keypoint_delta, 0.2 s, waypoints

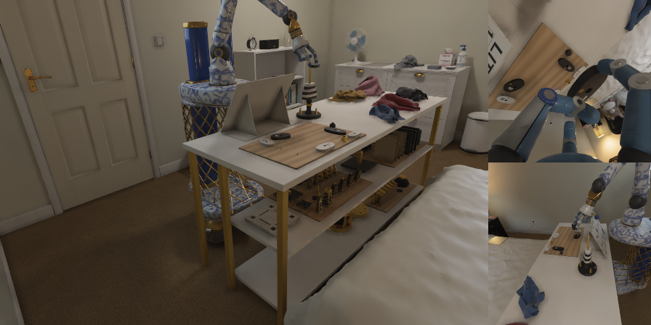R 321 183 1624, 35 91 -23, 77 -42 -48, 68, tips 0 29 103, 42 24 147, -42 25 147. Base. Camera 1249, -2 40 92, 100 5 0

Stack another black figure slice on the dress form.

R517475566509494488476507489t500500499i483498498m517498498
